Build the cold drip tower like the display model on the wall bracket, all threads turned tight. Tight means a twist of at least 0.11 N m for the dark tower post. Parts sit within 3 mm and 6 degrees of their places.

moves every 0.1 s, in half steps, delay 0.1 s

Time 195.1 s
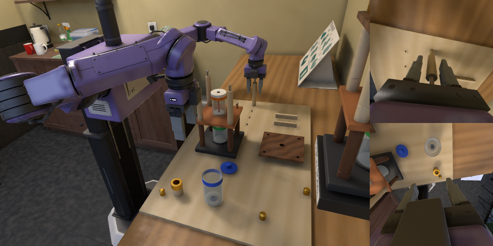C531 R488589398500600500460500408070e408543373 L569631529500600500592500461040e515567593

L500500500500500500475
hold
L500494500
L500472500
L496444493
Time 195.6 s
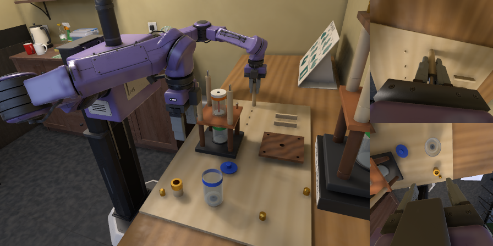C531 R488589398500600500460500408070e408543373 L569630529500600500592500461019e515567593

L479422463
L461412428e516470469
L447414398e524464449
L441418388e525460439
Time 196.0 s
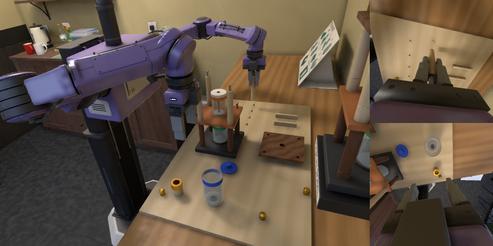C531 R488589398500600500460500408070e408543373 L565616521501600500592499461019e516562591

L439420385e524452430
L437420386500502500500e522452422
L438420388
L438422388
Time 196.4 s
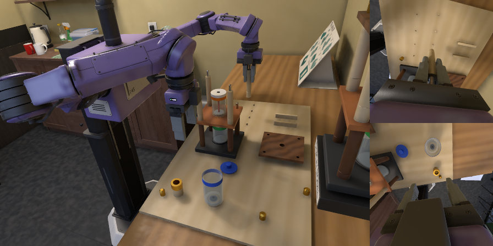C531 R489589398500600500460500408070e408542373 L554602500501600500592500461019e521554579

L440422387
L439424385e497446402
L436430384e491454397
L439446389e486464400
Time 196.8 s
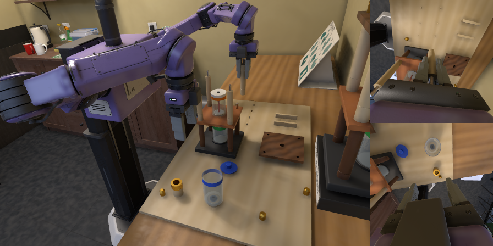C531 R488589398500600500460500408070e408542373 L543588479500600501592500460019e522543562

L456488419
L475526454
L492538484
hold
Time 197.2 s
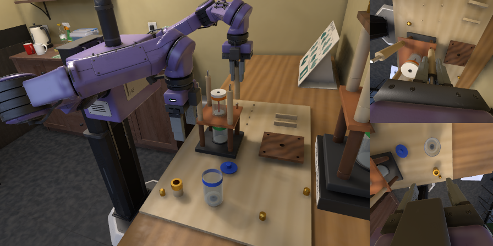C531 R488589397500600500460500408070e408543373 L536586465501600501592500460019e520539548

hold
hold
hold
hold
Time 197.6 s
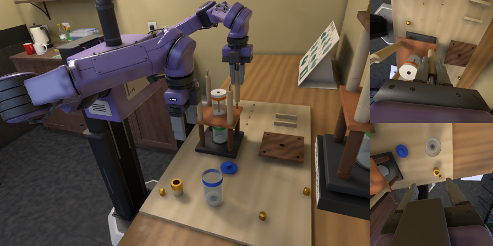C531 R488589398500600500460500408070e408543373 L536588465500600500592500460019e521541548

L501502502
hold
L500506500
L499508498
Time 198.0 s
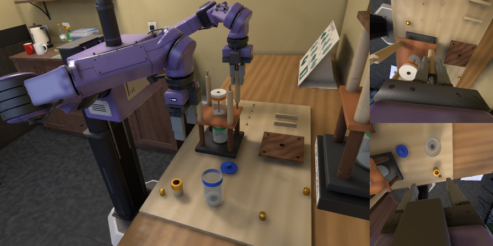C531 R489589398500600500460500408070e408543373 L536588465500600500592500460019e521541548

L499512498
L500512500
L501512502
L500512500
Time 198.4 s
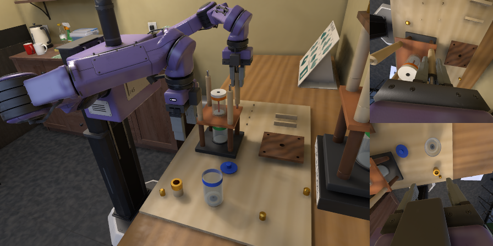C531 R488589398500600500460500408070e408543373 L536590465500600500592500460019e521541548

L500510500
L500510500
L498510501
L498512501
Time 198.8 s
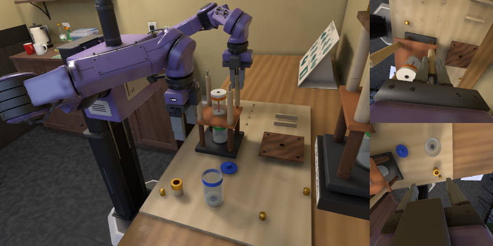C531 R488589398500600500460500408070e408543373 L536592465501600500592500460019e522542548

L498512501
L500512500
L500512500
L500510500
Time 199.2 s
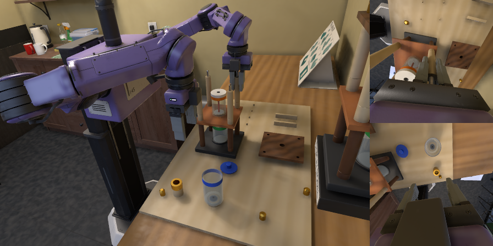C531 R488589398500600500460500408070e408543373 L536595465500600500592500460019e522543548

L500506500
hold
L500502500
Le504510500
hold
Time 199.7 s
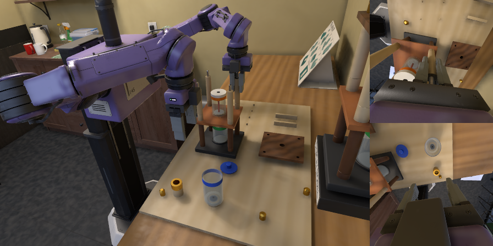C531 R488589398500600500460500408070e408543373 L536596465501600500592500460019e522544548

hold
hold
R521514503499488498460 L500502500500500500521
R546530509500474496460
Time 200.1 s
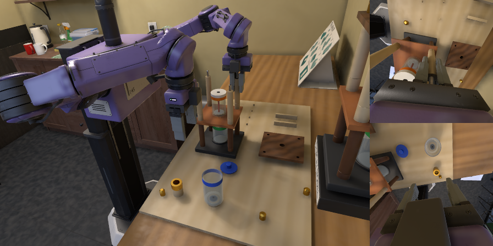C531 R488589398500600500460500408070e408542373 L536596465500600500592500460019e523545548

R578550519499454491460
R600564524498440489472 L503496501
R614574527496432486500 L501472502
R620578528496428486500e596540513 L500442500
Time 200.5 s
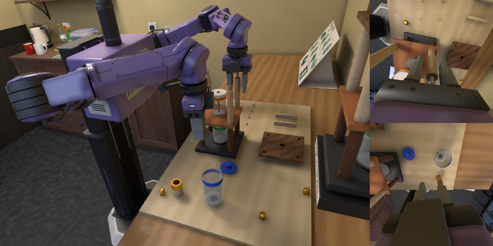C531 R500597400504600500483501401016e418544374 L536596465501600500592500460040e523545548

R620578528493428485500e594546518 L500404500
R620578528492428484500e593552524 L503376498
R621578527489428483500e594554532 L524374497496500498500
R621576527489428483500e587560537 L550398492492500495500
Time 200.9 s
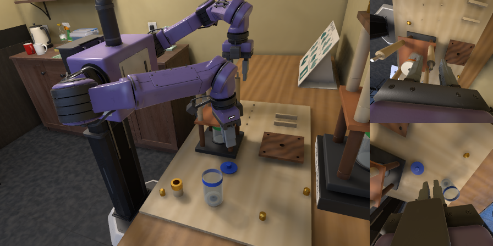C531 R521611406511599500527497404013e436551378 L536581465500600500592500460040e519538547

R621578527488430484500 L585464488487500491500
R623578529488430484500 L611528484485498488500
R623578529485430484500 L624576483483498485500
R617574527483432485500 L626592482483498485500e530572495
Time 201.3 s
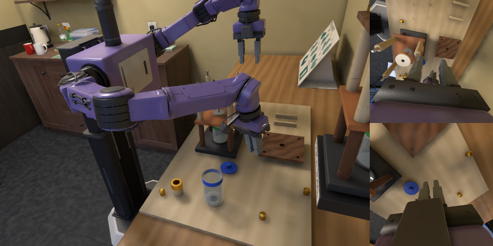C531 R543625411520598501565487425013e452561386 L549571463505600494592493461040e518536543

R595562523484444486500 L615602484483498485500e528576496
R572546516488458489500 L602610485484498486500e526578493
R541526509493476493500 L585622488487500487500e521572499
L569632489491500489500e514570500
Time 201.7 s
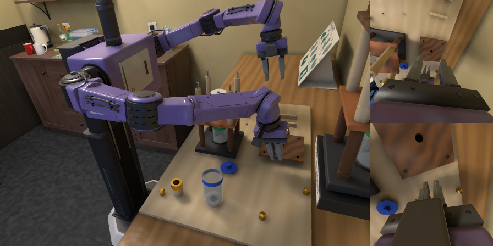C531 R561637415526596501586477455013e464571399 L570588461513598484591482463040e523549542

L551642491492500491500e512572504
L536646494e508576502
L519650497
L509648499498500497500
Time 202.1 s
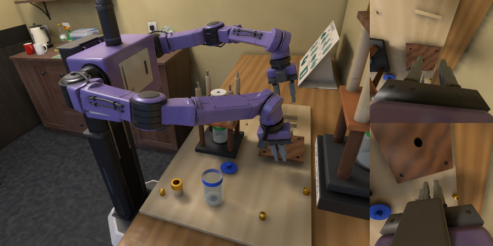C531 R563638416528596501588475459013e466572401 L580612459518596480590476464040e526562541

L501626497
L497594499
L497554499
hold
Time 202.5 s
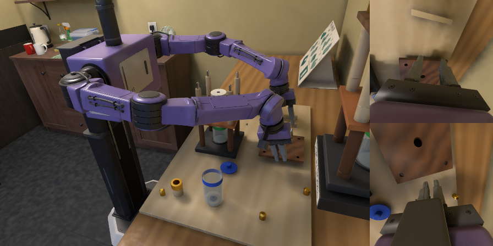C531 R563638416528596501588475459013e466572401 L582635459519596479590475465040e526571540

hold
hold
L500500500500500500473
hold
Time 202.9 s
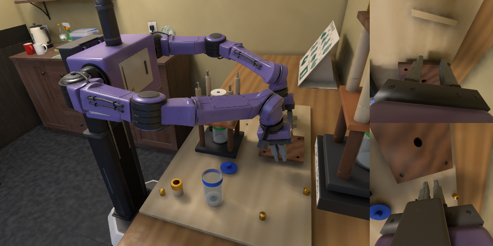C531 R563638416528596501588475459013e466572401 L582638459519596479590474465040e526572540

hold
L498500501
hold
hold
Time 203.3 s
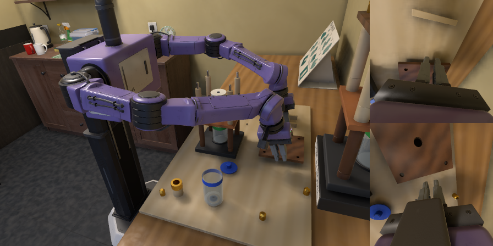C531 R563638416528596501588475459013e466572401 L581638459519596479590474465013e526573540

R500502500 L500502500
R501516502 L500518500e499518498
R500534504 L499534498
R502546506 L498544497
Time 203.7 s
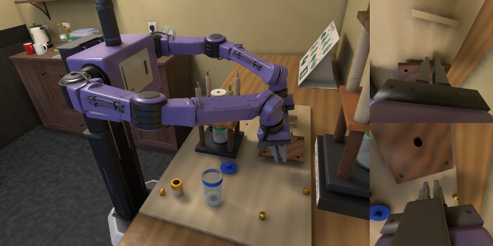C531 R563639416528596501588475459013e466573401 L581640459519596479590474464013e526573540

R504544507499500498500 L500542496
R502530503 L498528497
L498514497
hold
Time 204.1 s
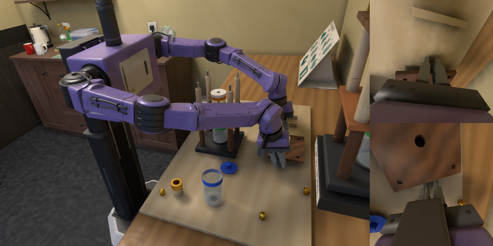C531 R564647417529596500587474459013e467576403 L581646458519596479590474464013e525577539

L500500500
hold
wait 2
R500498504 L498498497
R503498508500502500500 L496498493
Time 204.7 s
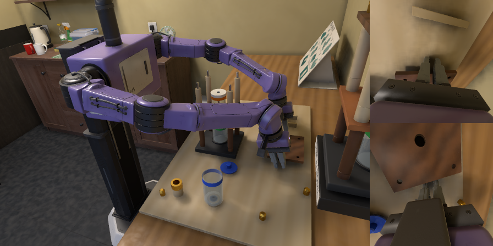C531 R563646417529596500587474459013e467576403 L581647458519596479590474465013e525577538

R503498512 L496498490
R504500510 L496498490
R503500508
hold
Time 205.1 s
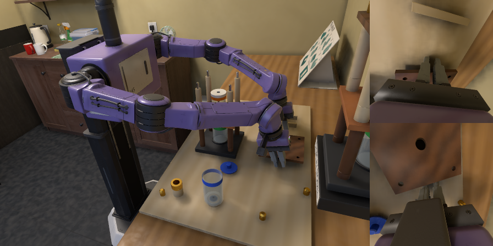C531 R564646418529596499587474458013e467576404 L581646457519596479590474465013e525577537

R503500508503500501500
hold
hold
hold
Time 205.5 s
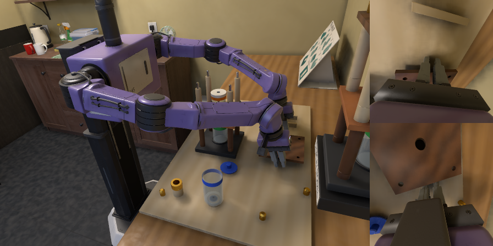C531 R564646418528596500587475458013e468576404 L581646457519596479590474465013e525577537

R500480507e500498496 L496480493
R500458507e494488490 L496458493
R502426506 L496428493
R501406509 L494406494e505460508
R501392509 L494392494
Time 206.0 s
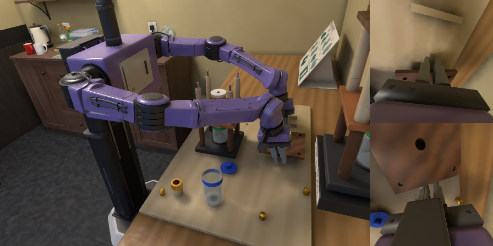C531 R564640418528596500587475458013e467574403 L581641457519596479590474464013e525574538

R500390507 L494388494
R500388507 L496388493e501456497
R500388507e497456502 L496388493
R501388509 L496388493
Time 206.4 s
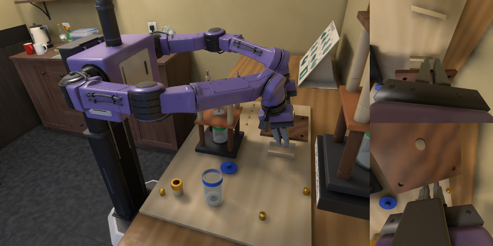C531 R564621418528596500587474458013e466565402 L581621457520596479590474465013e526566540

R501390509502498499500 L494388494
R498388508 L492388495
R495388510 L488388496
R485388514e495454510 L478390500e488454493
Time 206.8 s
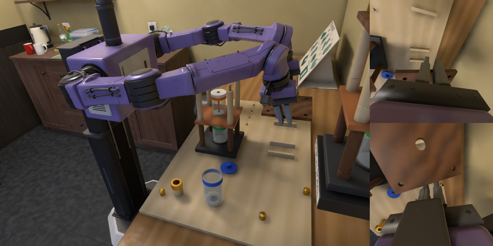C531 R564602418528596499587474458013e466556403 L581602457519596479590474465013e524557539

R474392519e488456503 L469392503e492456503
R458400524e477456486 L454400510
R446408530e465454475 L440408514
R429424538e456458464 L424424522
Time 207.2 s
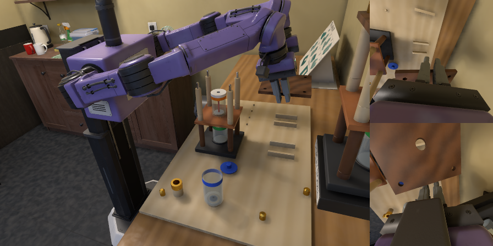C531 R560583419528596499587474458013e464548403 L577583459520596479590474465013e523549539

R417440541e446462456 L410440526
R407460547e441468452 L402458532
R402476548e439474453 L396474533499502503500
R399488550e440480455 L392488535
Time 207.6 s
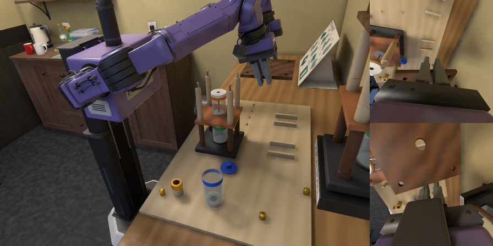C531 R546571425529596499587473458013e454541396 L563571464520596479590473465013e522542550

R396496549e441484459 L391496534
R396498549e442484466 L391498534
R397502551e446488471 L391500534
R402512548e450494473 L396510533
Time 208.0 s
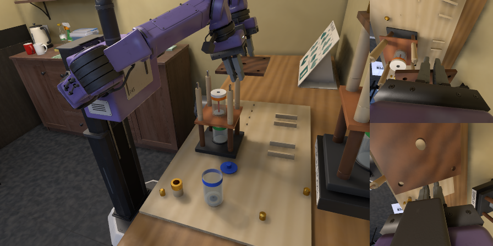C531 R528570432529596499587473458013e443537388 L545570471520596480590474464013e520539562

R412524544e458500475 L405526530
R439536534e473508479 L434538519
R469540522 L462542508
R490532514 L485532498
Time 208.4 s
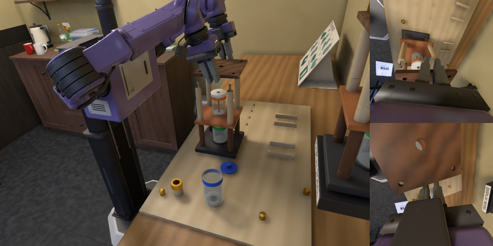C531 R512573438529596499587473458013e435537383 L529573477520596480590474464013e518538570

hold
hold
hold
hold
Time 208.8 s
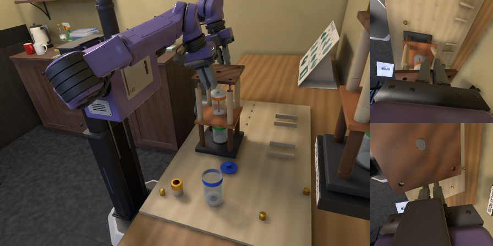C531 R511577438528596499587474458013e434538382 L528577477519596480590474464013e518539571

hold
hold
L494500494
R501500509501498497500 L491502494496498500500
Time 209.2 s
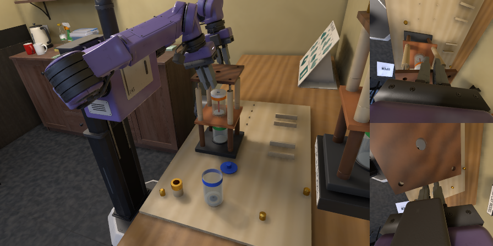C531 R510577438528596499587474458013e434538382 L528577478519596480590475464013e518539571

R500498507499496498500 L488502493493498500500
R500498507499496498500
L491502494496500500500
R501504509 L494504494
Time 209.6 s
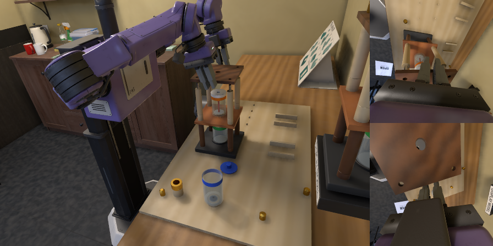C531 R510577438529596498587473459013e434538382 L527578478520596479590473465013e518539572

R501510509 L496508493
R501512509 L496510493
R501512509 L496510493
R501512509 L494510494
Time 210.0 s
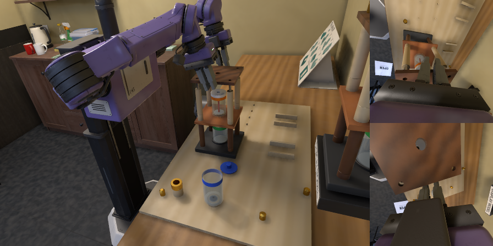C531 R510578438529596498587473460013e434538382 L527579478520596478590473466013e518540572

R501512509 L494512494
R501512509 L493512493
R501510509 L495512492
R501512509 L496510493
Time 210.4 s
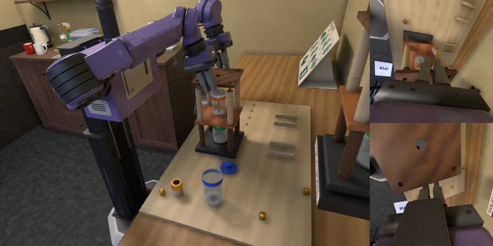C531 R510580438529596498587473460013e435539381 L527581478520596478590473466013e518541573

R499512510 L494512494
R499512510 L494512494
R501510509 L494512494
R501512509 L496510493
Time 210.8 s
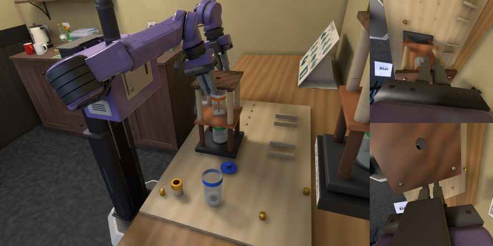C531 R510583438529596498587473460013e435540381 L527583478520596478590473466013e519541573

R501512509 L496510493
hold
hold
L493500493
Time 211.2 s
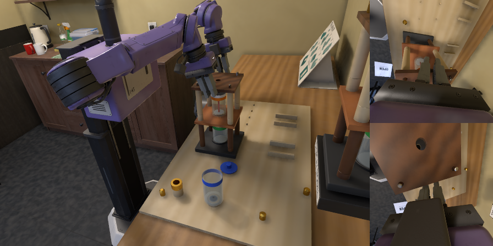C531 R510585438529596498587473459013e435540381 L527585478520596478590473466013e519542573

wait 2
R499500503 L497500499
R495500496 L502500506
R489500483e484516486 L506500517
R487500473 L512500526
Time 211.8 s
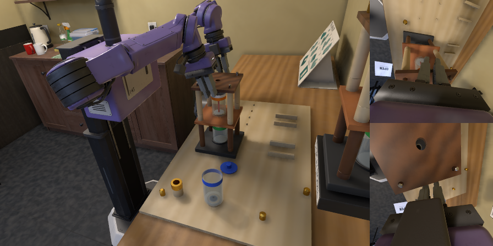C531 R510585438529596498587473460013e434541380 L527585478520595478590473466013e519542573

R489500479 L510500522
hold
R499500498
hold
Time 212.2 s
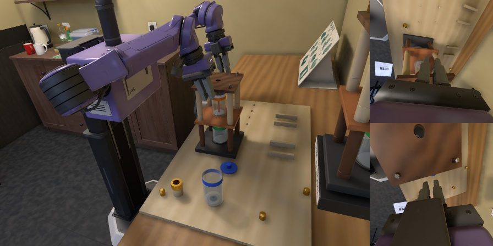C531 R508585435529596499587473460013e431543378 L528585482520595477590473466013e518544577

hold
R487502475499500506500 L494520513500500504525e501518513
R470506446500500512500 L488544529499502510500e500534531
R451510408501500521500 L481576552499504517500e495556555
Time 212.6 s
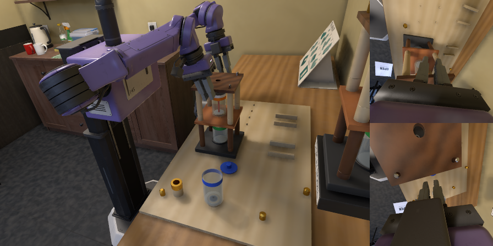C531 R508585434528596499588474460013e431543378 L528586482519595477590474466033e518544578

R439512385503500527500 L477596564501504523500
R431514369500500531500 L472612572501504528500
R431514369500500531500e435528480 L469618570501506528500
R439512389500500526500 L466624558500506526500
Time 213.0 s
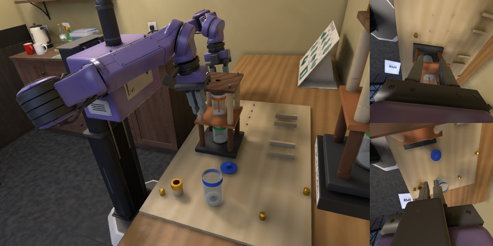C531 R498587414514599500591487460013e419547373 L524602492506597477592485464038e516555589

R453510416500500522500 L463626535500504522500
R473506451 L461620491501502516500e512544490
L460610456499502510500e533540451
R498500494499500503500 L469590448e535534447
